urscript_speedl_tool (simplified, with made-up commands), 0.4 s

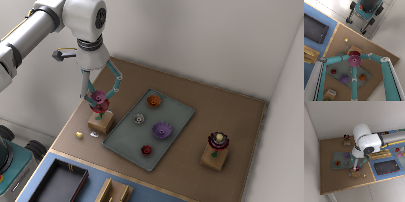R -125 855 735, 1 100 4, 37 -4 93, 40, tips 0 -25 200, 24 13 199, -24 14 200. Camera 1787, 2 76 64, 100 -3 0

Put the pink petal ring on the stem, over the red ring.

speedl(in_tool([-0.001, 0.002, 0.003, 0.00, 0.00, 0.00]), a=5)
rq_move(200)
set_thumb([0.000, 0.000, 0.000])
set_index([0.000, 0.000, 0.000])
set_middle([0.000, 0.000, 0.000])
